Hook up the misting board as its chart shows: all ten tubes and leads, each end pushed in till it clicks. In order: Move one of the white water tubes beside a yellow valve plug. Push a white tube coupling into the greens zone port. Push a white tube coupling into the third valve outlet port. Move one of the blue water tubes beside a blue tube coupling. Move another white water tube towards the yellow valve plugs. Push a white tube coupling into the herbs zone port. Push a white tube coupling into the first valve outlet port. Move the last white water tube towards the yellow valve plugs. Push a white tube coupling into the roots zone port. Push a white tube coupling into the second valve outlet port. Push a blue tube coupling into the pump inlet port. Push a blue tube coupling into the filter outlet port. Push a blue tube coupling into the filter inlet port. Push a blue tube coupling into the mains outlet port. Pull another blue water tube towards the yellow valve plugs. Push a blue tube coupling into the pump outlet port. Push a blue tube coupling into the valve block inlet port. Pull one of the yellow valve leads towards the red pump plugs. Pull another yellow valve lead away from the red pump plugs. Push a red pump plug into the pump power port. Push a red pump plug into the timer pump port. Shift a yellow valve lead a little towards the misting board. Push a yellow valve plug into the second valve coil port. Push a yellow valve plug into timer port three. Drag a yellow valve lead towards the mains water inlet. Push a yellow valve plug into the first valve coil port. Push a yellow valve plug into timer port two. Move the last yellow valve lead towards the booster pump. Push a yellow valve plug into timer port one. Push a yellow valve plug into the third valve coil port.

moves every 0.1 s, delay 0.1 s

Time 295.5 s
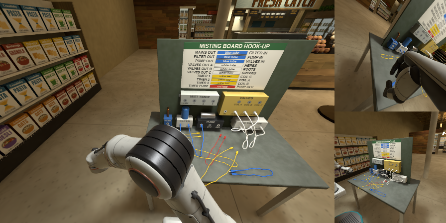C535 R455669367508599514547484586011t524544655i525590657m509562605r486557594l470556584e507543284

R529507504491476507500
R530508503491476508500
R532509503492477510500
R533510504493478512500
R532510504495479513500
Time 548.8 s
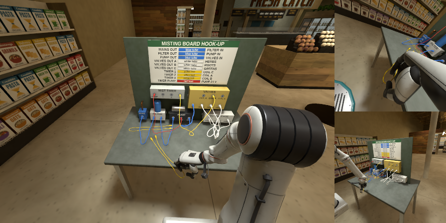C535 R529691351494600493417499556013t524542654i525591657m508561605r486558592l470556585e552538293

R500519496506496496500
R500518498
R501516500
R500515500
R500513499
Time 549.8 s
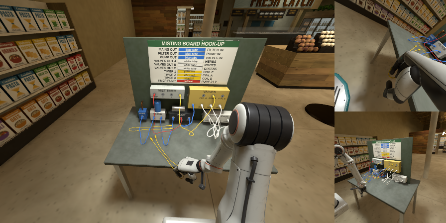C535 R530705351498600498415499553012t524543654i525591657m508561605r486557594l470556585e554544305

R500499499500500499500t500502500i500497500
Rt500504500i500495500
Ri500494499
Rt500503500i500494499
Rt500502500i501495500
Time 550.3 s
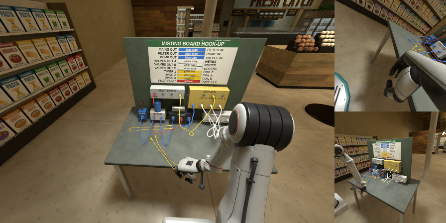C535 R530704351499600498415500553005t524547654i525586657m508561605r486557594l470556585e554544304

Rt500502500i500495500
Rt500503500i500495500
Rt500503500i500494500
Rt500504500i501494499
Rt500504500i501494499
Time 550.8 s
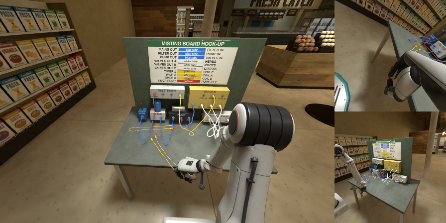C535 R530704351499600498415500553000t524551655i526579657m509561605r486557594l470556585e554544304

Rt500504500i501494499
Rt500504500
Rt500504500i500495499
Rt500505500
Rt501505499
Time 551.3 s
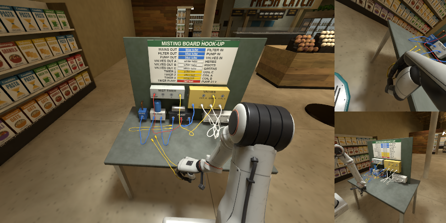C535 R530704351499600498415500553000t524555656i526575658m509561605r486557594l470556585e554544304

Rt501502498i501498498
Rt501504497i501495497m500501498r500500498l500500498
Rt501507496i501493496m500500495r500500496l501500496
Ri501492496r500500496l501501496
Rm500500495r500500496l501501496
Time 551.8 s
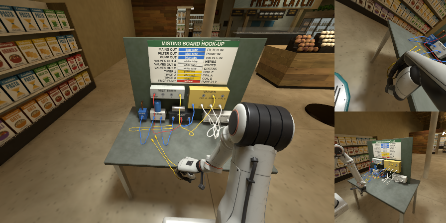C535 R530704351499600498415500553000t524556655i526574657m509562601r486557590l470556581e554544304

Rm500500496r500501496l501501496
Rm500500496r500501496
Rm500500496r500501496l500501497
Rt502510495i502491495m500500496r500501496l500501497
R500498500t502517491i503485490m500501497
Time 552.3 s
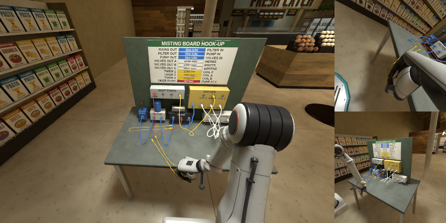C535 R530704351499600498415500553000t524556655i527574657m509562594r486558583l470558576e554544304

R500495500t504524486i505478485m500501497r499502498l500501498
R500489500m500501497r499502498l500501498
R500482500t503524486i504478485m500501497
R499469502r500501498
R497458505
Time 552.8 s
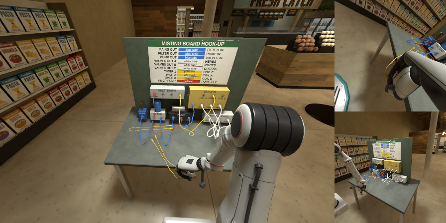C535 R529696351498600498415500553000t524557655i527574657m509564590r486560580l469559573e552539296

R494452511l500500499
R490450516
R487451520
R486455521
R491473513
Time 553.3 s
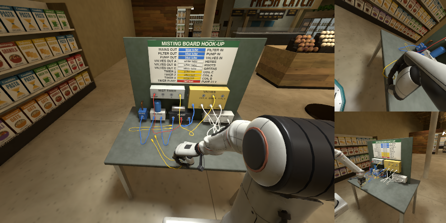C535 R524670360499600498415500553000t524557655i527574657m509564589r486561580l468559572e546533277

R497490505
hold
hold
hold
R496482504
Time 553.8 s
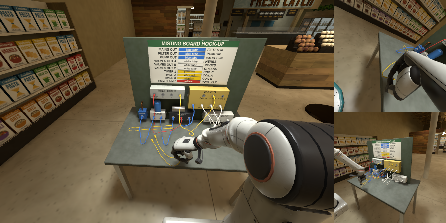C535 R523668361499600498415500553000t524557655i527574657m509564589r486561580l468559572e546533276

R491464508
R489456510
R489457510
R489457511
R489457511
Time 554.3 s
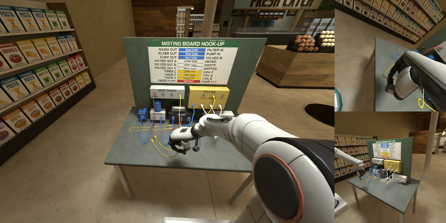C535 R517647366499600498415500553000t524557655i527574657m509564589r486561580l468559572e544531265

R490458511
R491458512
R490458512
R490458512
R490458512
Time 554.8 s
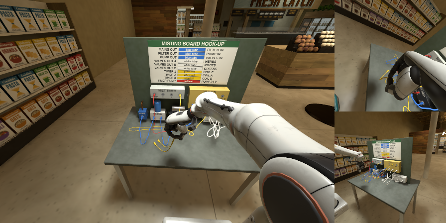C535 R511624372499600498415500553000t524557655i527574657m509564589r486561580l468559572e544531262

R491458512
R492454511
R493452510
R494450509500500501500
R494451509
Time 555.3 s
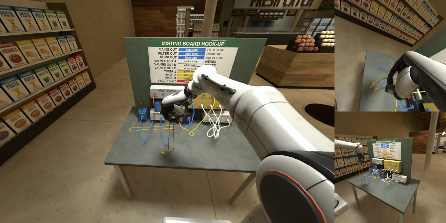C535 R507598378499600498415500553000t524557655i527574657m509564589r486561580l468559572e543531264

R494450510
R494454509
R497471505
hold
hold
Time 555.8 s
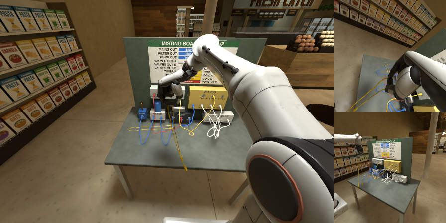C535 R504580382499600498415500553000t524557655i527574657m509564589r486561580l468559572e543532269

hold
hold
hold
hold
hold
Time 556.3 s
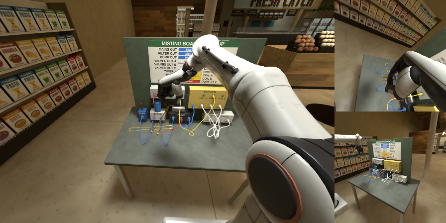C535 R504580382498600498415500553000t524557655i527574657m509564589r486561580l468559572e543532269

R500498501
R500491511504502503500
R500482522508504506500
R502470530513505509500
R505460535517506510500
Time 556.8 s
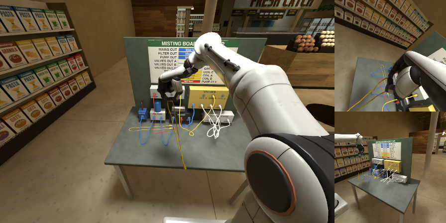C535 R503573391490599509418487556000t524557655i527574657m509564589r486561580l468559572e543532270

R507453534519506510500
R508451531519505509500
R509449529519506509500
R510447528519507509500
R512447526519507508500
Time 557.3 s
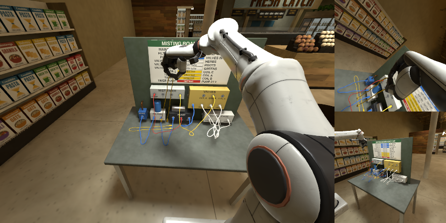C535 R506546410477588542429455555000t524557655i527574657m509564589r486561580l468559572e544532270

R514447524518508508500
R518446522517509508500
R521447520517510508500
R524448518516511507500i505477484
R527448516516512507500
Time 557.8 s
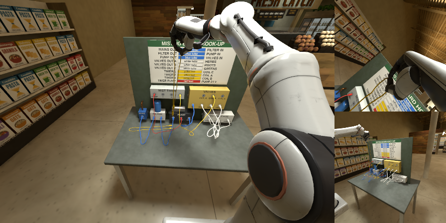C535 R516517424475568569446431548000t524557655i527574657m509564589r486561580l468559572e545532271

R531449513516512508500
R534450511515512508500
R537452509514513507500
R539453507514514507500
R542455505513514507500
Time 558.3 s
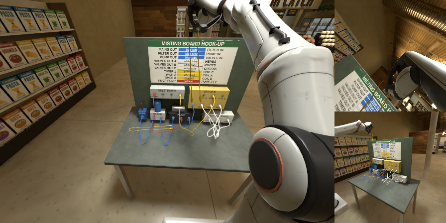C535 R534489431484545588466414538000t524557655i527574657m509564589r486561580l468559572e546532272

R544458502512514508500
R546461500511515508500
R548463498511516508500
R551466496510516508500
R552469494509516508500
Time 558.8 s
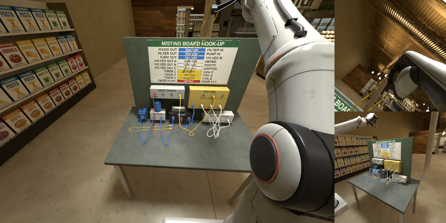C535 R560469432503527596489405527000t524557655i527574657m509564589r486561580l468559572e547532274

R554471492509516508500
R555475490508517509500
R557480489506517509500
R558483487505517510500
R558488485504517510500
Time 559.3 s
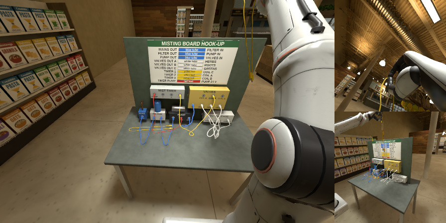C535 R591457428526518595512402516000t524557655i527574657m509564589r486561580l468559572e549533277

R559492484503518511500
R558499484502517511500
R558505483501517512500
R557510482500517512500
R555516482499516512500
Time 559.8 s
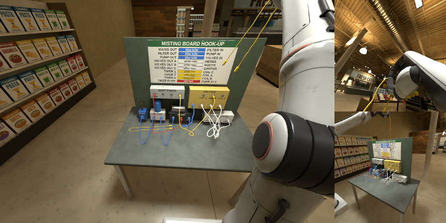C535 R624459419548524584536407506000t524557655i527573657m509564589r486561580l468559572e553535282

R554523482498516513500
R551528483497515514500
R547532484496514514500
R544537485495513514500
R542541486493512514500
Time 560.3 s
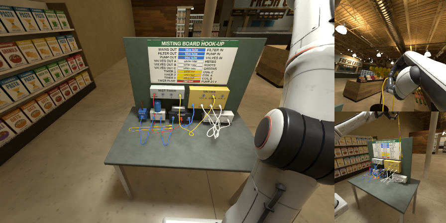C535 R651476410558543569560420499000t523557655i527573657m509564589r486561580l468559572e558537288

R539544487493511514500
R535548488492510514500
R533551489491509514500
R530551491491507513500t505524485
R529553493491506512500
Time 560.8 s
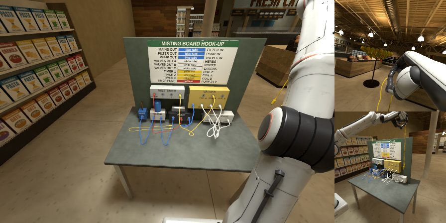C535 R670503404554566553578437499000t523557655i527573657m509564589r486561580l468559572e565541294

R527554494490505511500
R525554495490504511500
R523555495490503511500
R521556494490503511500
R518556493490503511500
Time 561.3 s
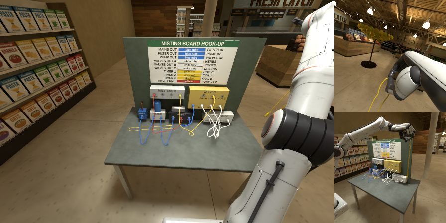C535 R684535401541584536589455503000t523557655i527573657m509564589r486561580l468559572e574548300

R515557494491503512500
R510558495492503513500
R505557496493502514500
R500551496494501514500
R497543495495501513500
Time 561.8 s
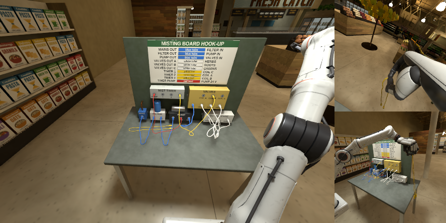C535 R688567399520596522598478504000t523557655i527573657m509564589r486561580l468559572e582555306

R494535495496501512500
R493529494497500511500
R493521492498500510500
R492516492498500509500
R483512495
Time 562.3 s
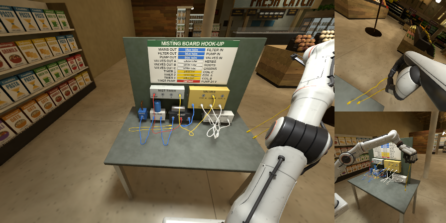C535 R684582396501599517600498504000t523557655i527573657m509564589r486561580l468559572e586559308

R474512498
R468509498500501500500
R468511497
R469512497
R470511497
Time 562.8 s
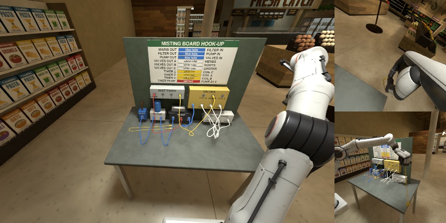C535 R669590395500599516600499504000t523557655i527573657m509564589r486561580l468559572e574546299

R469510498499500501500
R469510498
R460514498
R439520497
R421526496
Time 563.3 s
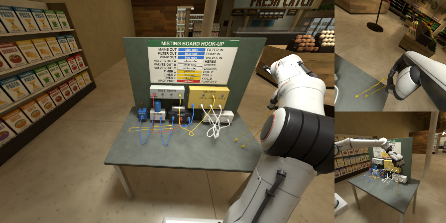C535 R647598395499599516600500504000t523557655i527573657m509564589r486561580l468559572e561539290

R412532495
R410540495
R413549495
R419556494
R427563494
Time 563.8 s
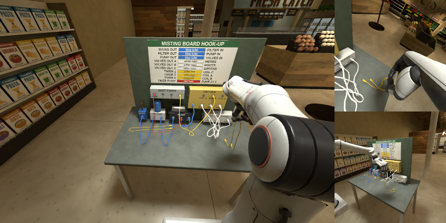C535 R601622392501599517600499503000t523557655i527573657m509564589r486561580l468559572e547533278

R437566495
R447568495
R456569495
R465569495
R473564496500500501500
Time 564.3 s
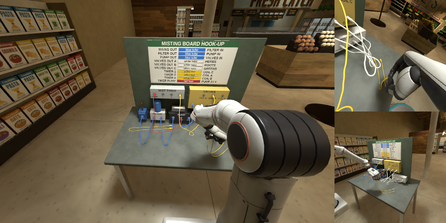C535 R574659389500599516600500504000t523557655i527573657m509564589r486561580l468559572e543536290

R485538497
R495512498
hold
R501499500
hold
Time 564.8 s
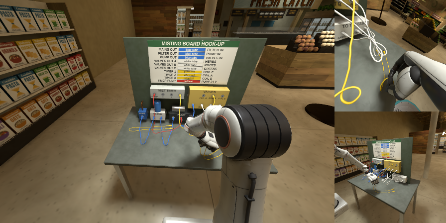C535 R569669389499599516600500503000t523557655i527573657m509564589r486561580l468559572e541539295

R498512499
R493537497
R490553496
R492549497
R495539497
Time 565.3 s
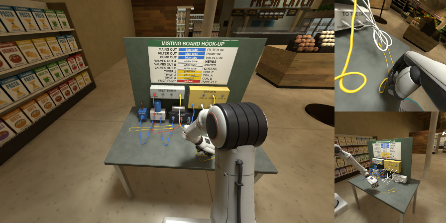C535 R566688388499599515600500503000t523557655i527573657m509564589r486561580l468559572e539545307

R498529498
R500519498
R500508499
hold
hold
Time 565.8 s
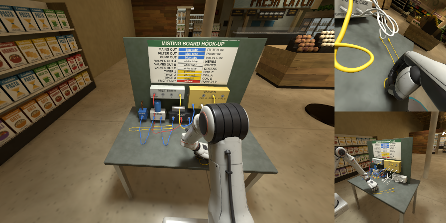C535 R565697388499599516600500503000t523557655i527573657m509564589r486561580l468559572e538549313

hold
R499499498500498500500
R493494497500492503500
R486488497500486505500
R484488497499484506500
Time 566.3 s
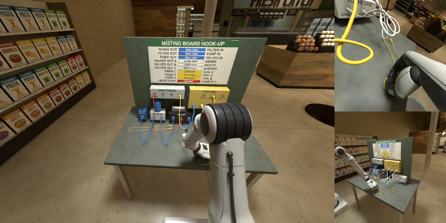C535 R562694387494599515599504515000t523557655i527573657m509564589r486561580l468559572e539546309

R483492497498484506500
R484494498498484505500
R484494498498484505500
R484495498498484506500
R484495498498484506500
